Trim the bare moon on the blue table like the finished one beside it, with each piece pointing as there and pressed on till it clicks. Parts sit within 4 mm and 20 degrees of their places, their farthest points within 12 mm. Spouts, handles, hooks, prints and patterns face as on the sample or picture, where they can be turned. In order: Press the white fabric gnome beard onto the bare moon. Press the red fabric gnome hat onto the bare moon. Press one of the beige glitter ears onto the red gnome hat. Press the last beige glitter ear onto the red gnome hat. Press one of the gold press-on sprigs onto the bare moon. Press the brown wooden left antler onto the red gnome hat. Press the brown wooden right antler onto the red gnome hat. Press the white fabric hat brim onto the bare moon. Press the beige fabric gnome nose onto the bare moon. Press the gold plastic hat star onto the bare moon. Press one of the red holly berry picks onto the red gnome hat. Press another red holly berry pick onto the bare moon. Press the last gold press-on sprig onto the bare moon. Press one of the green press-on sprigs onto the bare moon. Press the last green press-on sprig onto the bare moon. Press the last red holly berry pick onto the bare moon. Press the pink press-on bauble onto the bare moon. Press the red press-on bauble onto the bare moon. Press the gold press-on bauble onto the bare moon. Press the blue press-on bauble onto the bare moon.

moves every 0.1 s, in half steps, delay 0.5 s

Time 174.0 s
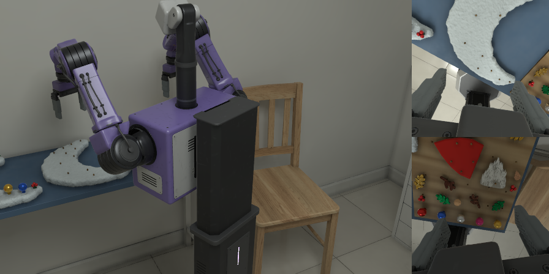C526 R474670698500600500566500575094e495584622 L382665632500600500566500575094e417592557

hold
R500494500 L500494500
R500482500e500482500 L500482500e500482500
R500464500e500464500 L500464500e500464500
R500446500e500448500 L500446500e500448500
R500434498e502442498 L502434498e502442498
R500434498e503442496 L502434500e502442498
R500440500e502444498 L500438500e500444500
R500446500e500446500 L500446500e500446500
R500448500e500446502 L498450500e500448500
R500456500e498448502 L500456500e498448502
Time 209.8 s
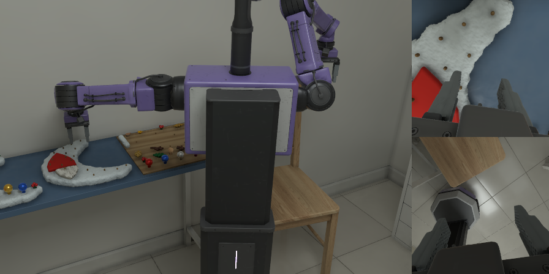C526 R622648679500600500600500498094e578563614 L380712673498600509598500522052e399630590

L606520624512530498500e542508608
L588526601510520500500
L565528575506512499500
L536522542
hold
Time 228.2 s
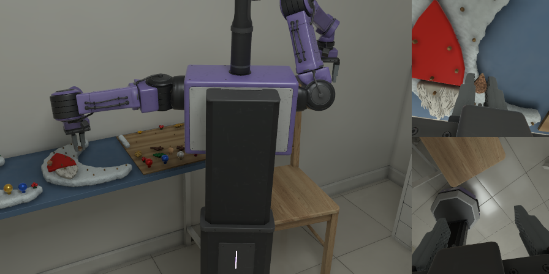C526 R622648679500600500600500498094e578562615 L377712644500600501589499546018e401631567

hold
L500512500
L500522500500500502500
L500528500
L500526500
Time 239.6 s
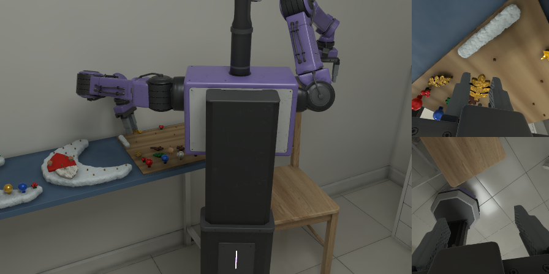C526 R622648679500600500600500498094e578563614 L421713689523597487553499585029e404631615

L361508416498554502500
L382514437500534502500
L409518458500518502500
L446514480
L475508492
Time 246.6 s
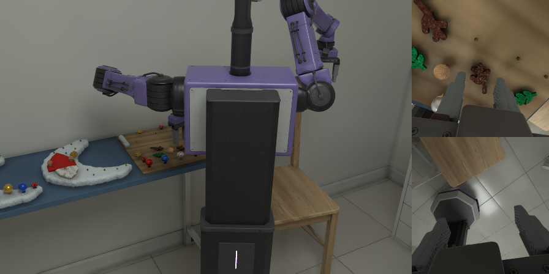C526 R622648679500600500600500498094e578563614 L480722682500600500571500570042e418633636

hold
hold
L500500500500500498460
L500500500500500498460e497506495
L500500500500500500460e497508495
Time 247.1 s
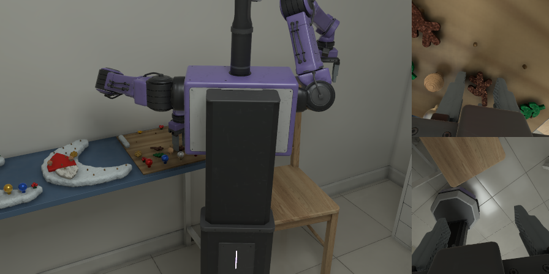C526 R622648679500600500600500498094e578563614 L480728682500600500571500570042e420636637

L500500500500500500490e498504498
L500498500500500500490e500500500
L500498500500500500490
hold
hold
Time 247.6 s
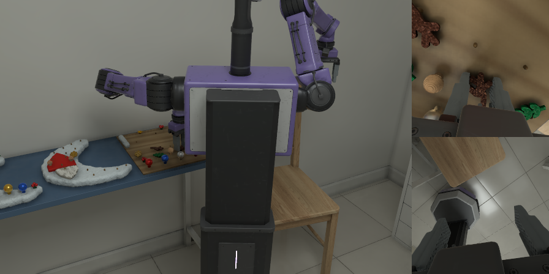C526 R622648679500600500600500498094e578563614 L480728682501600500571499570031e419636637

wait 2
L500476500
L492452497
L452438484500504500500
L406442467500506500500e434474417
L363454455498510500500e419482382
L344464448498512500500e424490365
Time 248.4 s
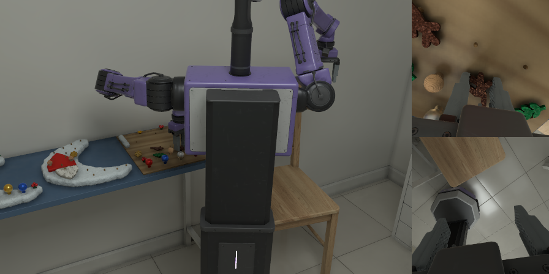C526 R622648679500600500600500498094e578563614 L480728682500600500571500570031e419636637

L336474446498514502500
L336478446500514502500
L336482446500516502500
L334484446500516502500
L332488446498518502500
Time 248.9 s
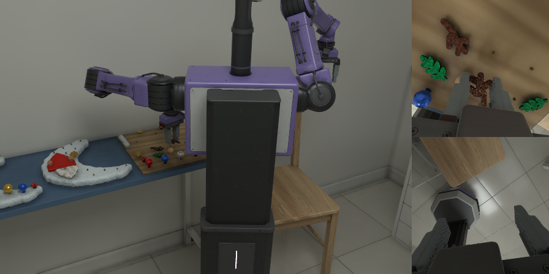C526 R622648679500600500600500498094e578563614 L464717678501600501574499568031e406631620

L332490446498516502500
L334492446498516500500
L334490446500516500500
L334492446500518502500e506494438
L334494446500516502500e507498453
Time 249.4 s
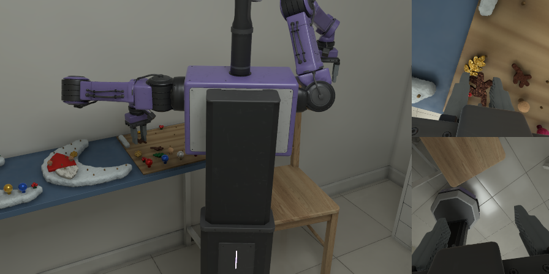C526 R622648679500600500600500498094e578563614 L430712667500600501581499559031e399630591

L334496446500516502500e505498470
L334498446500514502500
L338500447500512502500
L346504450500510502500
L371510458
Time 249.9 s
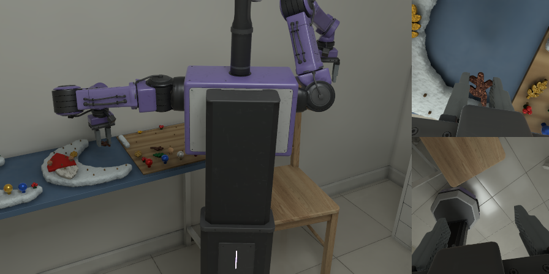C526 R622648679500600500600500498094e578563614 L396711656501600500587499549031e399630575

L403514471
L444512485
L473506494
hold
hold
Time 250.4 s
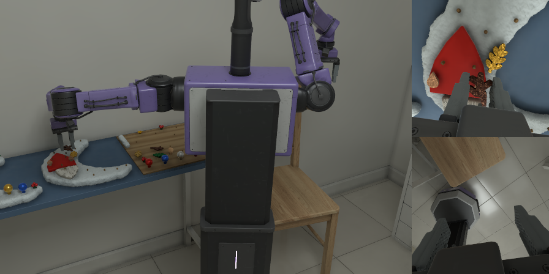C526 R622648679500600500600500498094e578563614 L362711645501600500591499541031e399631575

L502500500
hold
L502502500500496500500
L504506501500488500500
L504512501500486500500
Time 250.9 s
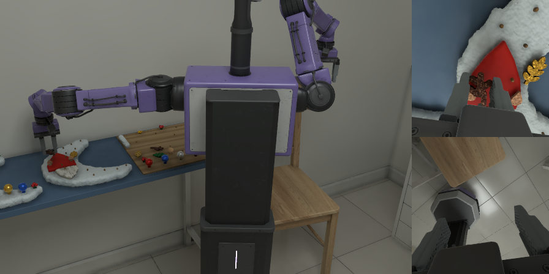C526 R622648679500600500600500498094e578563614 L352712642500600500592500540031e399631578

L504518501
L502522500
L500524500
L500522500
L500520500
L500514500
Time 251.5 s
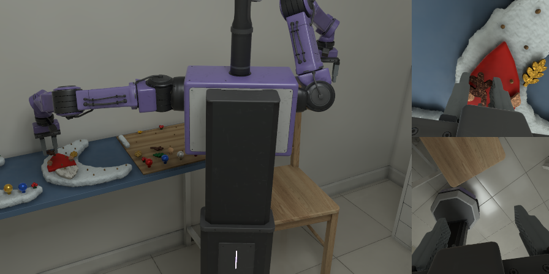C526 R622648679500600500600500498094e578563614 L353714642500600500589500545031e399631578

hold
hold
hold
L502512500
L502522500
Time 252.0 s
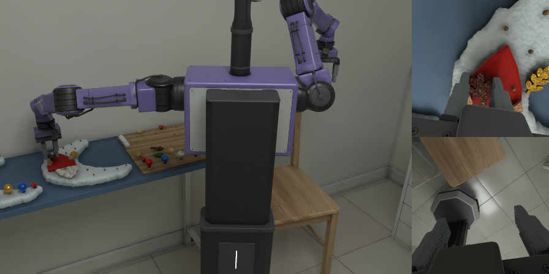C526 R622648679500600500600500498094e578563614 L353718642500600500589500546031e399631580

L502524500
hold
L502522500
hold
hold
L502512500
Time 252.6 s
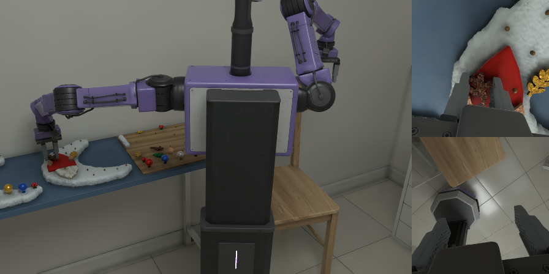C526 R622648679500600500600500498094e578563614 L353719642499600500589501546031e399631581

L502504500
L502502500
L502502500500498498510
L502502500500498498509
hold
hold
